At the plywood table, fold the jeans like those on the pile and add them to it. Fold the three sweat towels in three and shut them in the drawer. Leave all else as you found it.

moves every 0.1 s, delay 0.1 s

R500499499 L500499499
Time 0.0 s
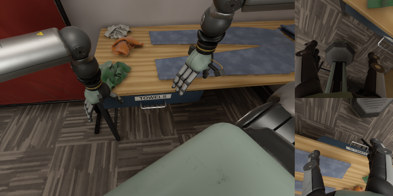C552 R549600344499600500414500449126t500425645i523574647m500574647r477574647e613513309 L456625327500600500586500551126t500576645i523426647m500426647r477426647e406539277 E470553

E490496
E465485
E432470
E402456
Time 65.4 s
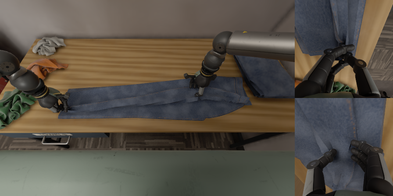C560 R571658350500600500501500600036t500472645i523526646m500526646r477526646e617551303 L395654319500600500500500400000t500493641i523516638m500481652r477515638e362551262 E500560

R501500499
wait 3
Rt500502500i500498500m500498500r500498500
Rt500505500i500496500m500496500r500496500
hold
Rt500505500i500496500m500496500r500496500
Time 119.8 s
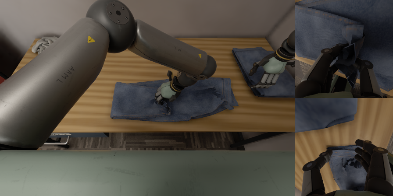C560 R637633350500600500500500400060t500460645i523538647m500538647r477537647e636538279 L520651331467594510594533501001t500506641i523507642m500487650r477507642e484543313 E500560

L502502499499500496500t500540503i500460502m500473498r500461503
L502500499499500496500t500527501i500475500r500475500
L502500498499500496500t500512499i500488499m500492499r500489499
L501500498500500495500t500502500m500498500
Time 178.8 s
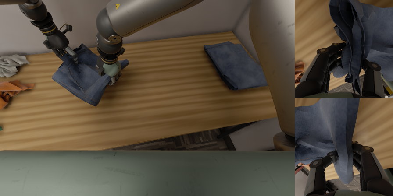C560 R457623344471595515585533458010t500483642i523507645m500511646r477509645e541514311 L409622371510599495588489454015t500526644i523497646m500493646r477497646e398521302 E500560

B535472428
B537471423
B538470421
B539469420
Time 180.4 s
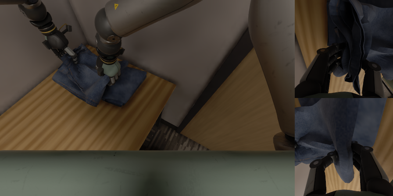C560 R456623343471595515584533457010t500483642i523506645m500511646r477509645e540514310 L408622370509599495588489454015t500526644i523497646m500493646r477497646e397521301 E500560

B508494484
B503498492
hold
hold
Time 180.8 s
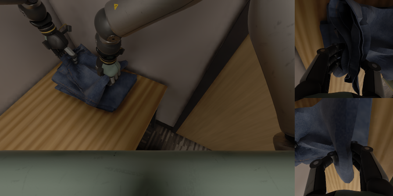C560 R456623343471595515584533457010t500483642i523506645m500511646r477509645e539514310 L408622370509599495588489454015t500526644i523497646m500493646r477498646e396521301 E500560

hold
L502498500500500500500
hold
hold
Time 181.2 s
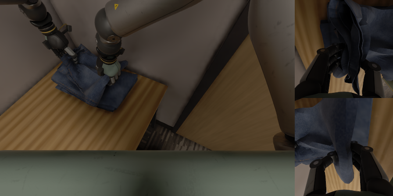C560 R457623343471595515584533457010t500483642i523506645m500511646r477509645e540514311 L408622371510599495588489454015t500526644i523497646m500493646r477498646e398521302 E500560

hold
hold
R501498499 L501498498
hold
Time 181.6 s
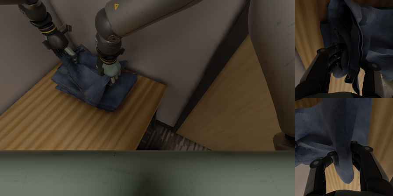C560 R457623343471595515584533457010t500483642i523506645m500511646r477509645e540514311 L408622370510599495588489454015t500526644i523497646m500493646r477498646e397521302 E500560

hold
R502498498
hold
hold
hold
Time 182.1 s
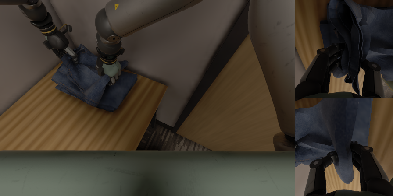C560 R457623343471595515584533457010t500483642i523506645m500511646r477509645e540514311 L408622370510599495588489454015t500526644i523497646m500493646r477498646e397521302 E500560

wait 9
R502501501 L501500501
R502504503e501512506 L502503503
R502507505e503518509 L502507506
R503510508e501518508 L502510508
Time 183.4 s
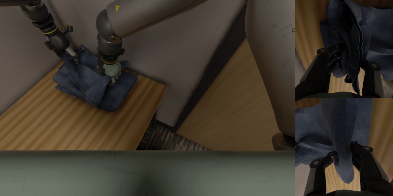C560 R457625345471595515584533457010t500483642i523506645m500511646r477509645e540516312 L408624372510599495588489454014t500526644i523497646m500493646r477498646e398522303 E500560

R503512508e500518507 L502512507
R502512505e501519507 L502512505
R502512503e500518506 L501512503
R502513502 L501513502
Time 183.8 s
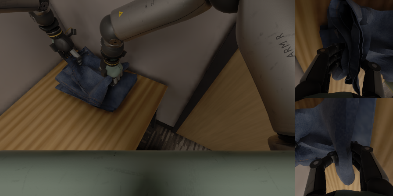C560 R457631348471595515584532457009t500483642i523506645m500511646r477509645e541524315 L409630375510599495588489454014t500526644i523497646m500494646r477498646e401527306 E500560

R502513501 L501513502
R501514500 L501514501
R501514500 L501514500
R501514499e499517504 L501515498
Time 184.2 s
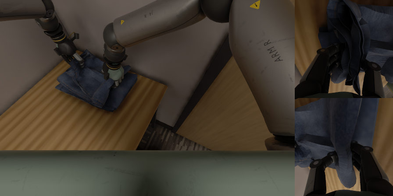C560 R457638349471595515584532457010t500483642i523506645m500511646r477509645e541529317 L408637376509599495588489454014t500526644i523497646m500494646r477498646e402531309 E500560

R501514499e501521505 L501515499
R501515499e499520504 L501515499
R501514499r500486494 L502514498
R501513500 L502514497
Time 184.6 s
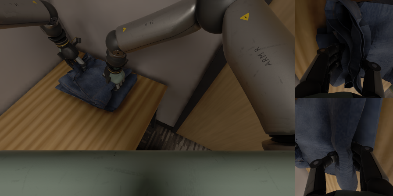C560 R457643350471594515584533457010t500484642i523506645m500511647r477509645e541536319 L408643377509599495588490454014t500526644i523497645m500494646r477497646e403536310 E500560

R501514500i500485493 L502514497
R501513500t500526487 L502515497
R501512500
L501514497
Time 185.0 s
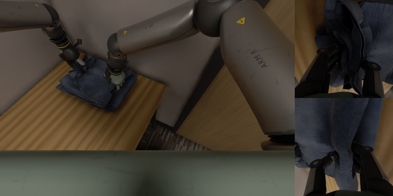C560 R456645351470594516584534457010t500484642i523507646m500511647r477509645e540538321 L408645379510599496588489454014t500525643i523497645m500494646r477497646e403538313 E500560

hold
hold
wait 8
R501507500 L501509496m500518491
R500503500t500517493i500494497m500490495r500495498 L501505496499500501500t500478492i500505497m500508496r500505497
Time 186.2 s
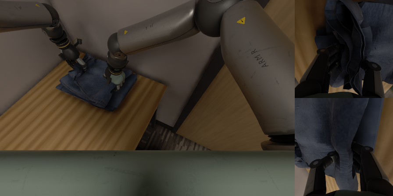C560 R457645351469594516584534457010t500484642i523507646m500511647r477509645e540538321 L408645379510599496588489454014t500525643i523497645m500494646r477497646e403538313 E500560

R500501500t500491502i500519502m500514501r500518503 L501502496t500501501i500479503m500482502r500479503
R501499499t500468504i500539502m500532501r500534503 L501500496t500523502i500459502m500461501r500459502
R502499498500500498500t500462503i500536501m500538500r500539501 L500500497t500529501i500462501m500464500r500462500
R503499498t500462501i500528499m500532498 L499499499501500502500t500531500i500467498m500469498r500468498
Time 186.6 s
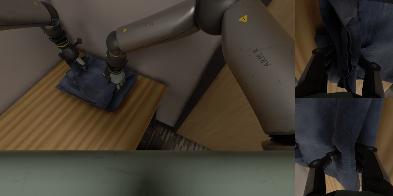C560 R457644350471594515584533457028t500477643i523523648m500524648r477524648e541537319 L408644377510599495588489454033t500528644i523479648m500478648r477479649e403536311 E500560

R504500496499500498500t500471497i500519498m500522497r500519498 Lt500525498i500473495m500484498
R505501496t500491499i500514497m500515497r500513498 L500499499t500519497i500489498m500493499r500492499
R505501497499500499500t500502500m500510498r500510498 L499499499500500501500i500499500
R505501497499500498500i500507499 L498499500i500505502
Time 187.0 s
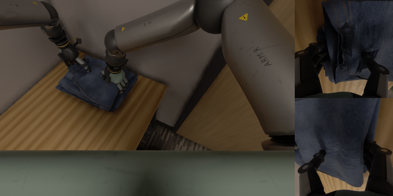C560 R458643349473595514585531457095t500441644i523551647m500553646r477551647e540536318 L408644377509600496588490454091t500558644i523444645m500449647r477449647e403536310 E500560

R504501497i500503499 L498499500501500502500t500502500i500504501
R503500498500500499500t500503500i500501500m500501500 L498500500t500499501
R504500497500500499500i500499500m500499500r500501500 L499499500501500501500t500496501
R504500498499500499500i500496501m500498501r500499500 L499499500t500494502i500501500
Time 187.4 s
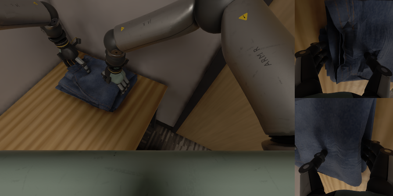C560 R459643348475596513586528456093t500447645i523557645m500558645r477556645e540535318 L406644378507600496588492454097t500563643i523448647m500449647r477449647e403536310 E500560

R504500498499500499500i500495501m500496501r500498501 L498499500501500501500t500493501
R503499498500500498500i500495501m500495501r500497501 L498499500t500492501
R503499497500500498500m500495501r500496501 L498499500501500502500t500492501
R503499498499500499500 L498499500t500492501
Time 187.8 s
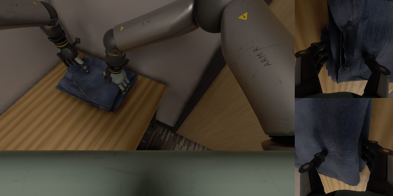C560 R460643348477597512586526456089t500447645i523553646m500554646r477555646e539535318 L405644378506600497588493454092t500558644i523449647m500449647r477449647e403536310 E500560

R504499498499500499500 L498499500t500493501
R504499498r500498500e501504501 L498500500500500501500t500494501
R503499498500500499500e499506501 L498500500501500502500t500494501
R503499498499500498500e499507501 L498499500
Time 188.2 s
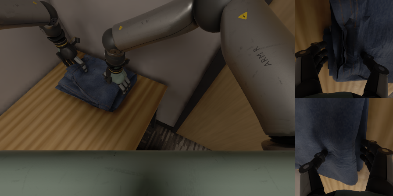C560 R461643347479597511587524456086t500447645i523551646m500551646r477552646e539535318 L404644379504600498589495454088t500554645i523449647m500449647r477449647e403536311 E500560

R503499498 L498499500t500494500
R503499498499500498500 L497500500501500502500t500494500
R503499497 L498500500t500495500
R503499497499500499500 L498499500
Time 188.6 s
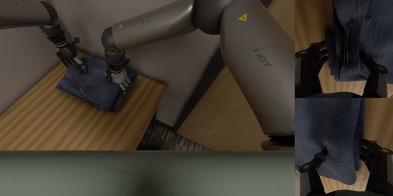C560 R462643347482598510587521456086t500447645i523551646m500551646r477551646e539536318 L403644379503600499589497454085t500552645i523449647m500449647r477449647e403536310 E500560

R504499498499500499500 L498500500t500496500
R503499498500500498500t500501501 L498500500501500502500
R502499498500500499500 Lt500497500
hold
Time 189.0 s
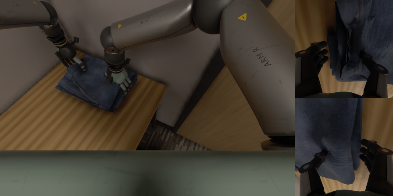C560 R463643346484598509588519456087t500447645i523551646m500551646r477551646e539536318 L402643380501600499589498454085t500551645i523449647m500449647r477449647e404536311 E500560

hold
Lt500498500
hold
R501500499t500502500 L500500499
R502500499
R502501499
hold
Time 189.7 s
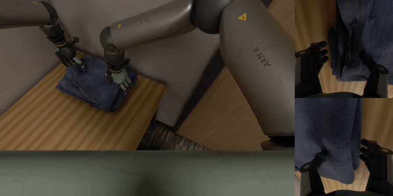C560 R464643346484598509588519456086t500447645i523551646m500551646r477551646e539536318 L402643380501600500589499454086t500552645i523449647m500449647r477449647e404536311 E500560

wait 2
Lt500498501
Rt500502499
L498497499501498502500
L496494500502497503500
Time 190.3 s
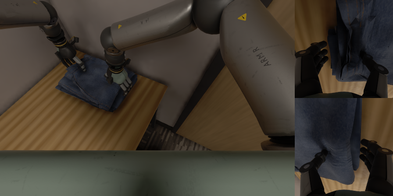C560 R464643346484598509588519456086t500447645i523551646m500551646r477551646e539536318 L402643380501600500589499454086t500553645i523449647m500449647r477449647e404536311 E500560

Rt500502500 L493494501502496504500
L491496501503495505500t500497500
L491497502503495506500e499505500
L490497502503495506500e498507500
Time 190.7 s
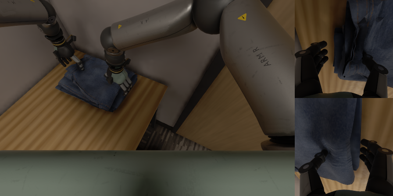C560 R464643346484598509588519456086t500447644i523551646m500551646r477551646e539536318 L398641381495600503591506460087t500553645i523449647m500449647r477449647e403534310 E500560

L490498502503495505500e499505500
Rt500502501 L491498501504494505500t500496500e499505501
L490498501504494506500t500495500e498505500
R501499499 L489498502504495506500t500494500e499506501
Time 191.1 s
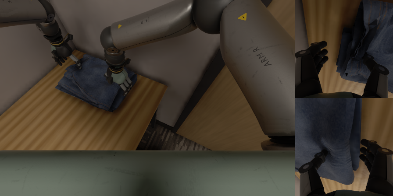C560 R464643346484598509588519456086t500447645i523551646m500551646r477551646e539536318 L394640382487599507594514468088t500555645i523449647m500449647r477449647e401535309 E500560

L489499502504495505500e499506501
L490499502504495505500t500492501e499507501
L489499502504494506500t500490501e500506501
Rt500503500 L488499502504494506500t500489501e500506501
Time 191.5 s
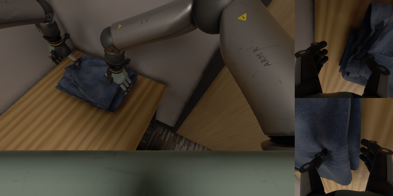C560 R464643346484598509588519456087t500447645i523551646m500551646r477551646e539536318 L390639383480597511595522476091t500558644i523449647m500449647r477449647e398536308 E500560

L488499502505494506500t500488501e499506501
L488500502505495506500t500487501
L488500501504495507500t500486501
L489499501504494506500t500486501
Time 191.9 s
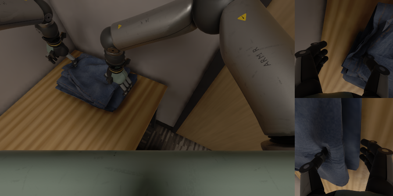C560 R464643346484598509588519456087t500447645i523551646m500551646r477551646e539536318 L385639384473595515594529485090t500556644i523449647m500449647r477449647e397537307 E500560

Rt500504500 L492500501504496505500t500486501
Lt500487501
Lt500488500
Rt500506500 L498500499
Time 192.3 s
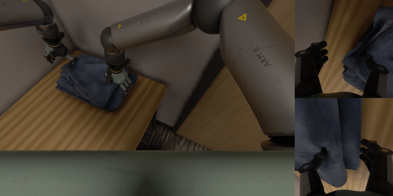C560 R464643346483598509588519456088t500445645i523551646m500551646r477551646e539536318 L383638385469593517594533489085t500552645i523449647m500449647r477449647e396537307 E500560

Rt500506501
Rt500507501
hold
R502499499 L498499499
R502493499 L498493499t500491501
R502486498t500507500 L498486499t500492501
R501477498 L501478498
R501471497t500503500 L503472496t500499500
